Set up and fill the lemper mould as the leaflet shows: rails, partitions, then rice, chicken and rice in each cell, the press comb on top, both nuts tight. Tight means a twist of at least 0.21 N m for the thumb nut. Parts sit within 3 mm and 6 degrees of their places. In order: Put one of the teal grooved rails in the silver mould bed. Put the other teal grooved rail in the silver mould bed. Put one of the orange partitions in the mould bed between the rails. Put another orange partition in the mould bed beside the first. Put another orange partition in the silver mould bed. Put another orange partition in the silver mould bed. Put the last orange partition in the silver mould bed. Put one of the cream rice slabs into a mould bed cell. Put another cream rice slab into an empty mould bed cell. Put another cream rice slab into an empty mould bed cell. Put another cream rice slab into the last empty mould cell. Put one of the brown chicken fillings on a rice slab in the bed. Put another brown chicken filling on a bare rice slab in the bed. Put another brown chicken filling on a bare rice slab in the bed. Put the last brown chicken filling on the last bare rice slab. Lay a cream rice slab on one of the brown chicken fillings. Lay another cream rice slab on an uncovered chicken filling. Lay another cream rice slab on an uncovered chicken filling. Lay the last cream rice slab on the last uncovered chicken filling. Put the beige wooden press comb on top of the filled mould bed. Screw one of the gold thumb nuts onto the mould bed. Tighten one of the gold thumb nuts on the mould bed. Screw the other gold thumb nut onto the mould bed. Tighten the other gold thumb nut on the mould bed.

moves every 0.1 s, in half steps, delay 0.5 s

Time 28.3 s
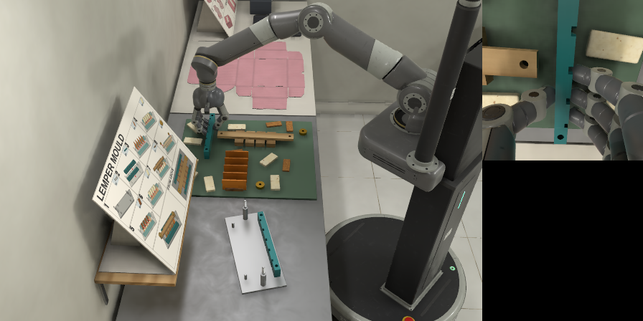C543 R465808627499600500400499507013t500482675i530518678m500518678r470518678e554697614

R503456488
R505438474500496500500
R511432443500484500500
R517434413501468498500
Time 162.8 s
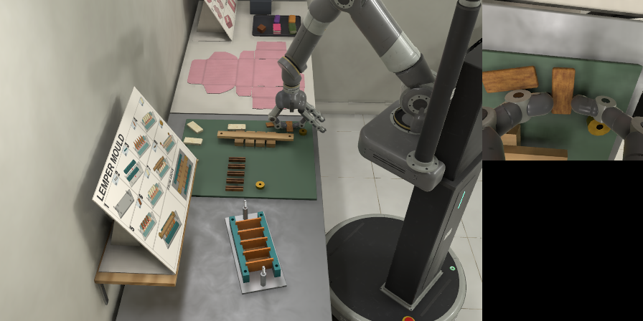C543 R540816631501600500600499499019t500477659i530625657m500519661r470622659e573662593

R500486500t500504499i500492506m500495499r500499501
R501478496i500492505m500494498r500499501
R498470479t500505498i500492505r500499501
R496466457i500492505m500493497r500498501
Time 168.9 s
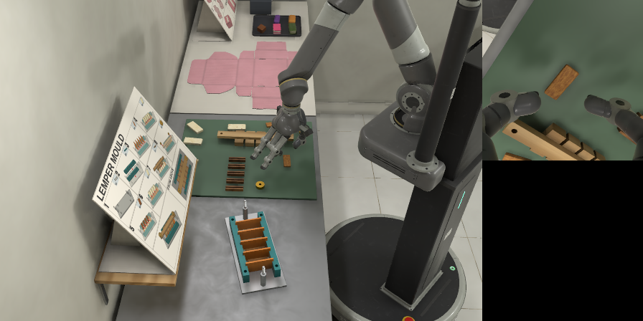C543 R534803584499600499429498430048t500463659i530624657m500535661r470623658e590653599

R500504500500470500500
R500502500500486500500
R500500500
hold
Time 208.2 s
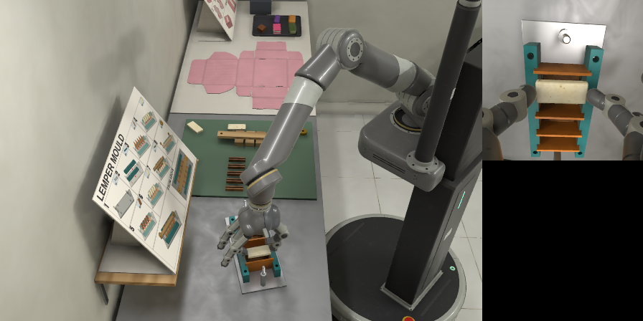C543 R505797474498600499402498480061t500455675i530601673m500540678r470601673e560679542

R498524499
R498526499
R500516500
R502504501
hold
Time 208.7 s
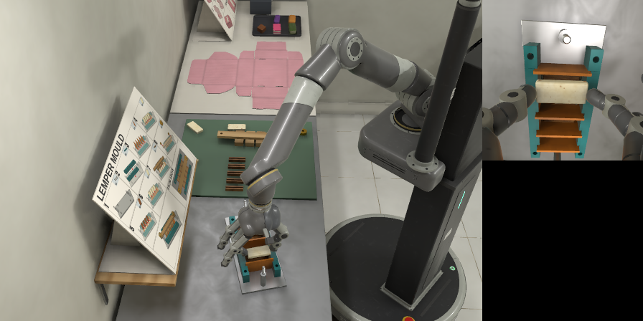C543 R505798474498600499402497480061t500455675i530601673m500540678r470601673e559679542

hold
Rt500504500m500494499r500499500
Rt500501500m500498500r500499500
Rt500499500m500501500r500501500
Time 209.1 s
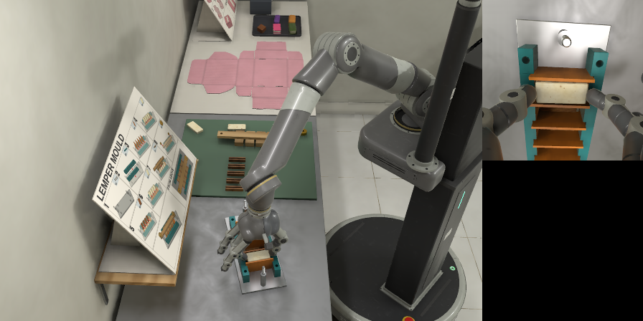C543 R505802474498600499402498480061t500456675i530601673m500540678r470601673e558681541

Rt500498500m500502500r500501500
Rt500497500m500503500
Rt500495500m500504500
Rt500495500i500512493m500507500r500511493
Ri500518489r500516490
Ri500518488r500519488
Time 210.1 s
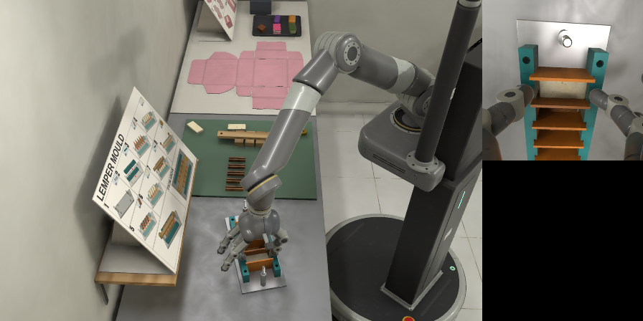C543 R505802474498600499402497480073t500450676i530606671m500546678r470606671e558681541

R500488500
R499482502i500501499
R501482504
R500482513
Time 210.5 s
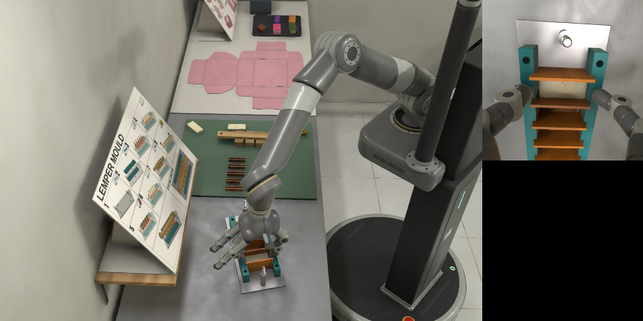C543 R505802474498600499402497480076t500449676i530622659m500549678r470622659e558681541

R498488537
R493492565
R491496593500502500500
R488496613500504500500
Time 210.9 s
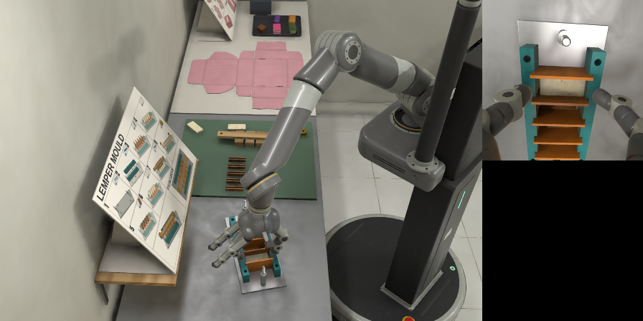C543 R505799474497600499402497480076t500449676i530624657m500549678r470625657e559679542

R487498623501506498500
R486498625501506498500
R488500626502506501500
R488498626502506501500
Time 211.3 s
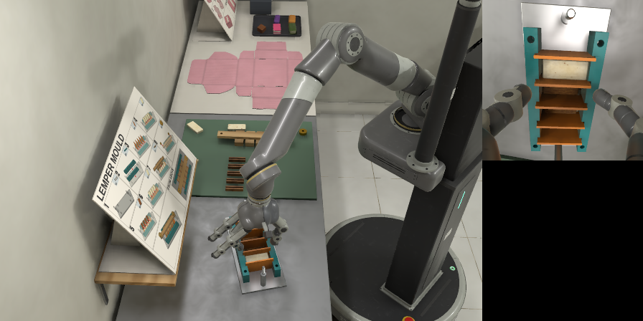C543 R504797488497600499402497481076t500449676i530625657m500549678r470624657e561674550

R489498624501506498500e512486566
R487500623501508498500e510490565
R486500625500508500500
R487498623500508500500
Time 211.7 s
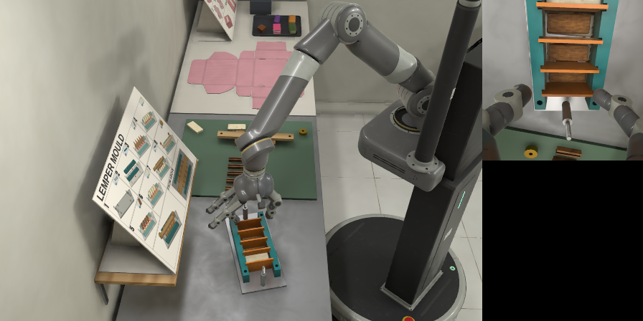C543 R501797511497600499401497484076t500449676i530625657m500549678r470624657e564667565

R489500624501508498500
R488500626502508499500
R486500625502508501500
R486500625500508500500
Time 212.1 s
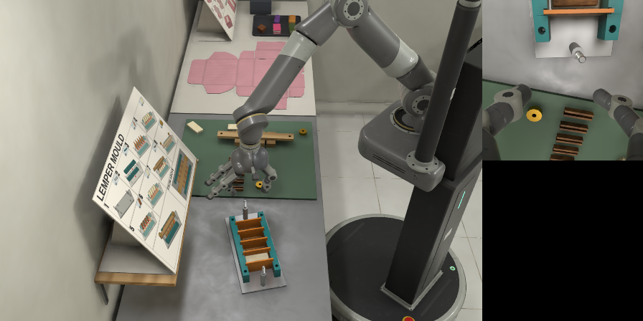C543 R498797543497600499401497490076t500449676i530625657m500549678r470624657e567664579

R488502626500506500500
R489504624500506500500
R487504623502506501500
R486504625502506501500
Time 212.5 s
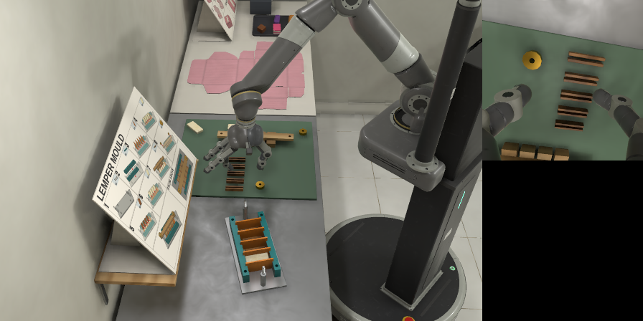C543 R496797567497600500400497495076t500449676i530625657m500549678r470624657e570664591

R487506623500506500500
R489508622500506500500
R489508607
R492508585502502501500
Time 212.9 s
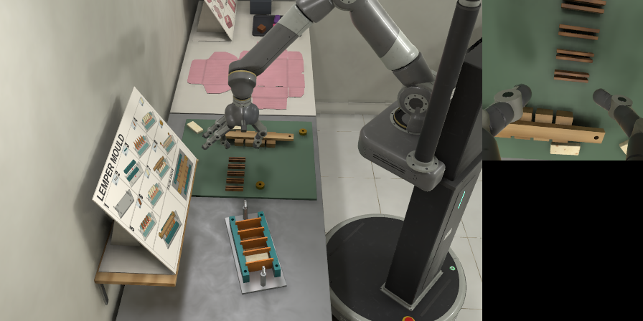C543 R494797594497600500400497500076t500449676i530625657m500549678r470624657e572666602

R493510558502502501500
R495510538
R498506520
hold
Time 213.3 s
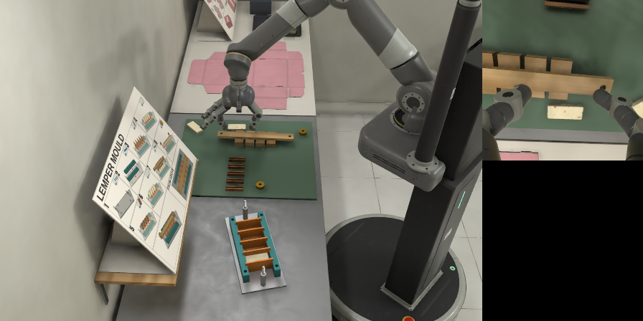C543 R491799621498600500400498504076t500449676i530625657m500549678r470624657e572672613

hold
hold
hold
R501516498
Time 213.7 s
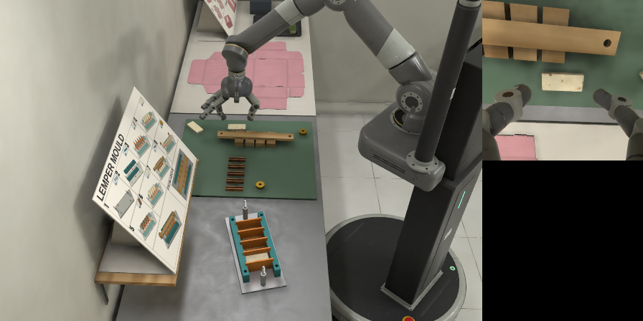C543 R490801633497600500400497505076t500449676i530625657m500549678r470624657e571675617

R499532496
R499540498e488522513
R500536500
R502530501
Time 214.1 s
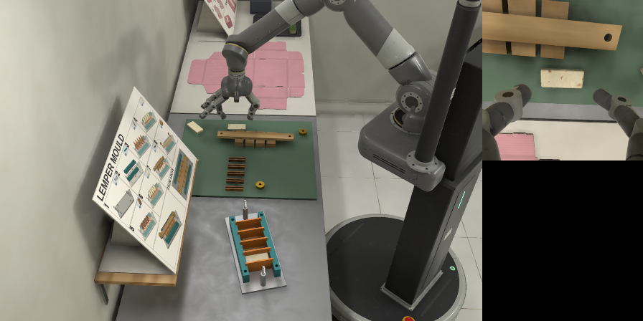C543 R490801633497600500400497505076t500449676i530625657m500549678r470624657e571675617

R501522498
R500510500
hold
hold
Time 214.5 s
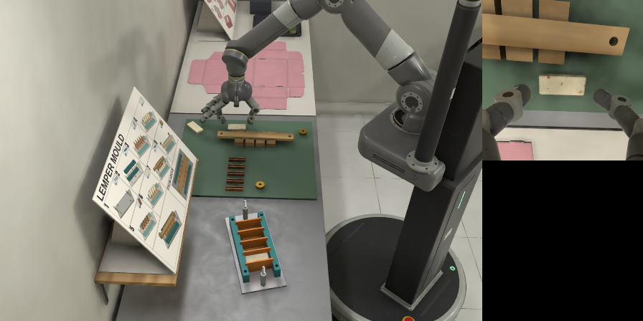C543 R489808633497600500400497505076t500449676i530625657m500549678r470624657e568679619

hold
Rt500504500m500496500
R500500500t500501500m500499500
Rt500504500i500497503m500494500r500497502
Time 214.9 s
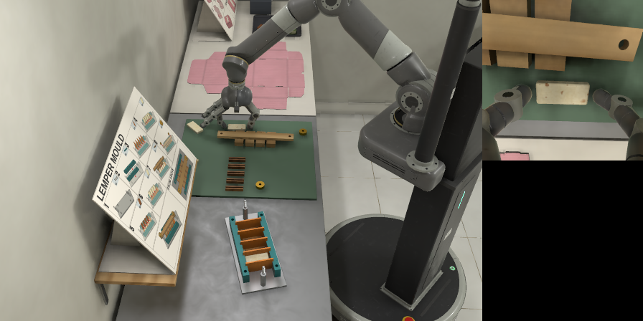C543 R489811633497600500400497505076t500449676i530625657m500549678r470624657e568681620

Rt500503500i500500501m500497500r500500499
Rt500505500m500495500r500501499
Rt500505500i500501499m500495500
Rt500505500m500495500
Rt500505500m500499500
Rt500502500i500501499m500496500r500498501
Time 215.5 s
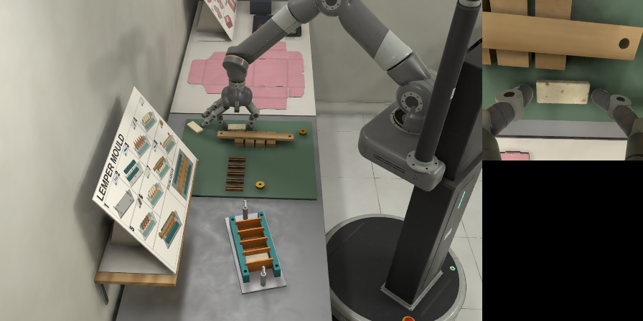C543 R490811633497600500400497505071t500451676i530624658m500546678r470623659e568681620

Rt500504500i500498502m500492499r500493506
Rt500504499i500495504r500493506
R500498500t500506499i500493506m500491498r500492506
R500496500i500493505m500492499r500492506
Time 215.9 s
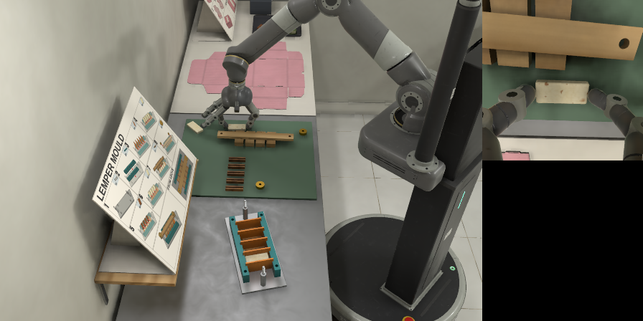C543 R490811633497600500400497505064t500455676i530622659m500543678r470625657e568681620

R500486500i500496503r500492506
R501474496r500492505
R502458486i500496503r500492505
R503444470i500497502r500492505
R506438437500498500500i500499501r500493504
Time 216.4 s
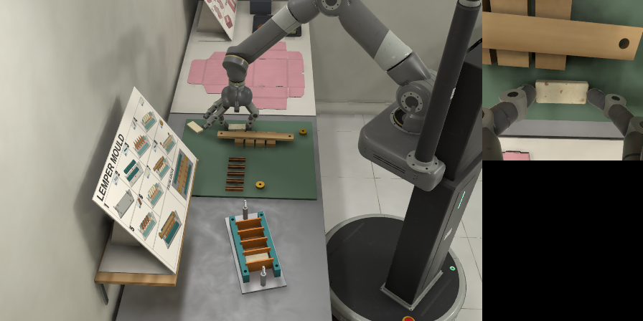C543 R489811633497600500400497505062t500456676i530614666m500540678r470615664e568681619

R509440407
R512448389501496498500i500499500r500496502
R512460383499494498500i500499500
R512470381499494498500
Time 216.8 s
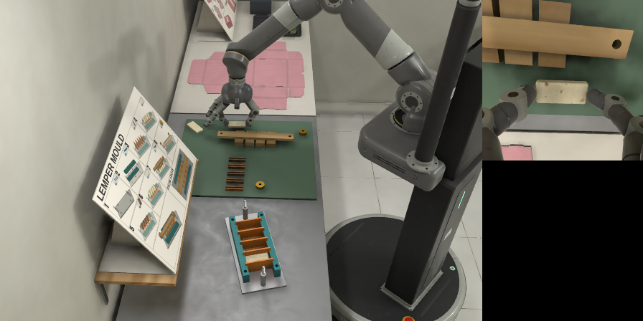C543 R490802629497600500400497505061t500456676i530610669m500540678r470606670e571675617

R513476379498494499500i500496502
R514480375500494500500i500494504
R511484376500494500500
R511488376499492498500i500495503
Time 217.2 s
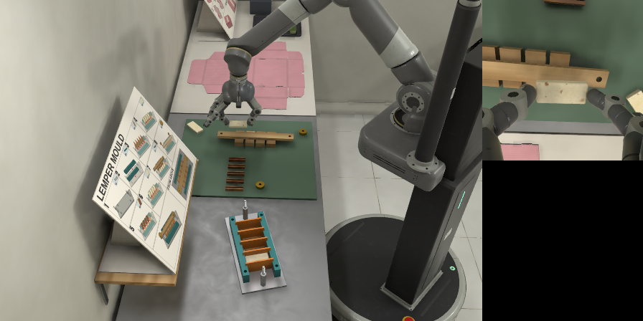C543 R492792610497600501400497502061t500456676i530609669m500540678r470601673e575665605

R513494377499492498500i500499501
R511496376500492500500
R512498374500492500500
R512502374498492499500i500502499e483508458
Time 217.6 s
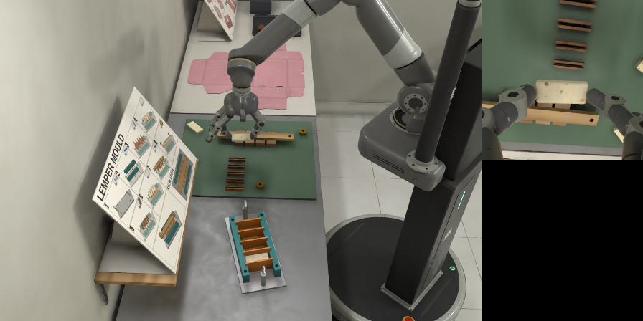C543 R494787583497600500400497498061t500456676i530605671m500540678r470600674e576660593

R511504376498492499500i500503498e481512457
R513506379500492500500e479514452
R514508375499494502500
R514510375498494501500
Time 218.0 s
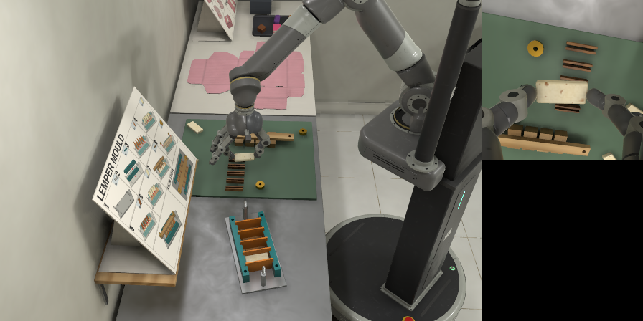C543 R497786555497600500400498492061t500456676i530604673m500540678r470600674e573659582

R513512377498494499500
R511516378500494500500i500499500
R512522381499494502500
R511524397i500498501
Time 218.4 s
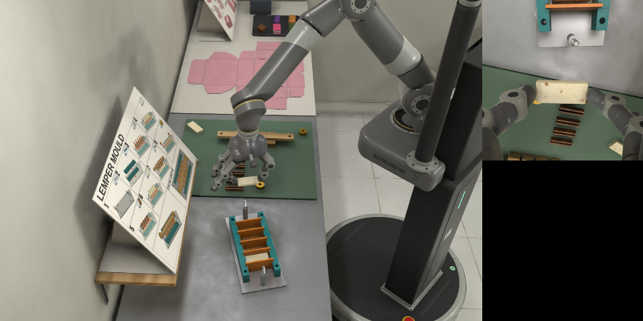C543 R500787524498600500401498486061t500456676i530606671m500540678r470600674e568663571

R509526419i500496502
R504526449
R502524471
R501512490498498501500i500497501
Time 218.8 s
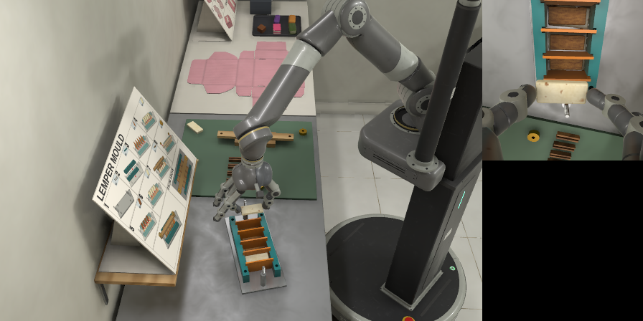C543 R502791497498600500402498482061t500456676i530605671m500540678r470600674e563670557

hold
R500498500
R500500500500500500500
R500500500
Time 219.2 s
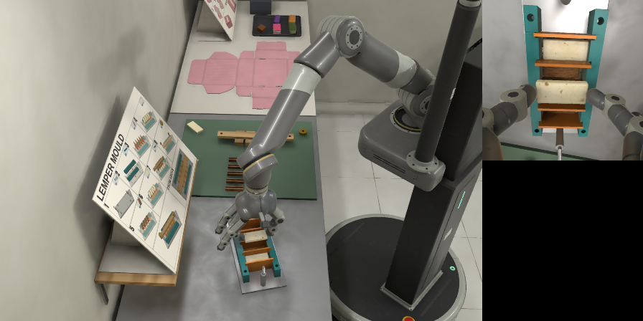C543 R503797484498600500402498482061t500456676i530602673m500540678r470600674e560676548

hold
hold
hold
R500508500
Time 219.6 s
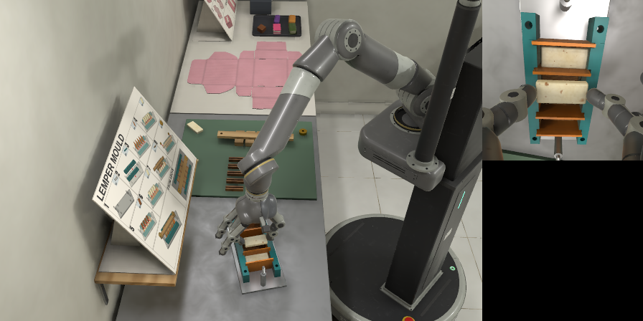C543 R503797484497600499402497481061t500456676i530599674m500540678r470600674e560676548

R502516501
R502524501
R500524500
R499516502
hold
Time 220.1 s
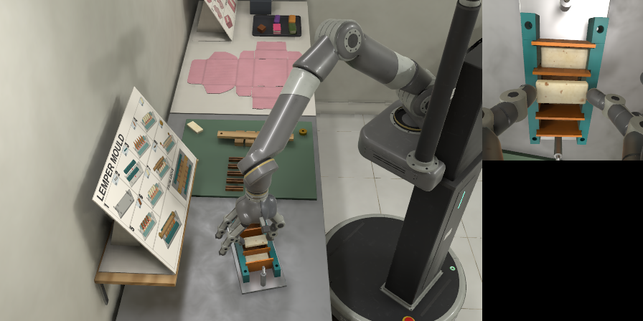C543 R503798484497600499402497481061t500456676i530599674m500540678r470600674e559676548

hold
hold
R500500500t500504500m500494499
Rt500501500m500498500
